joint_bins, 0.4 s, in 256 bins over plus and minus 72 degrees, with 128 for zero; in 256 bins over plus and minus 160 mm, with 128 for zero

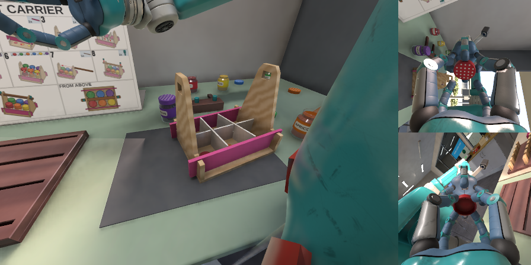R joints 74 66 -83 110 14 42 -114, 395 -66 216, -17 99 -1, -2 -1 -100, 35, tips 0 -23 122, 25 0 122, 0 25 122, -24 0 122. L joints 67 50 -72 123 -45 -7 -14, 390 -45 215, 17 -98 0, 70 12 70, 58, tips 0 37 123, 35 0 123, 0 -35 123, -35 0 123. Torso joints 393. Base. Head -49 38. Camera 134 -65 181, 52 -60 -61, -75 -66 0

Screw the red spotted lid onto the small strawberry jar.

128 128 128 128 128 128 128 42 128 128 128 128 128 128 128 128 128 128 128 128 131 125 126 125 129 126 128 102 128 126 129 129 128 129 128 127 129 127 128 129 128 128 128 128 128 128
